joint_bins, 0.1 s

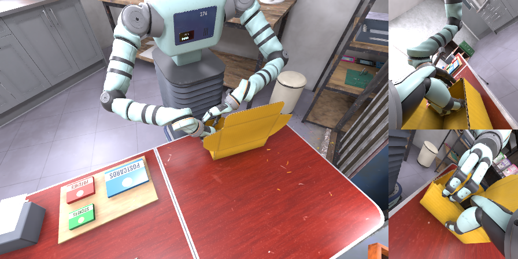R joints 41 43 -40 99 94 -74 -18, 463 -113 27, 1 0 -100, 15 99 0, 4, tips 12 32 104, 17 49 105, 4 49 104. L joints 51 31 -59 101 -117 42 140, 412 -82 68, 3 -39 -92, -7 92 -39, 43, tips 13 -13 105, 17 -69 105, 3 -70 104. Torso joints 186. Base. Camera 875 -333 636, -62 24 -75, 41 91 -5

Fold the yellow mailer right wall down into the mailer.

128 128 128 128 128 128 128 0 128 128 128 128 128 128 128 128 128 128 128 128 128 128 128 128 89 128 128 128 128 128 128 128 129 128 128 128 128 128
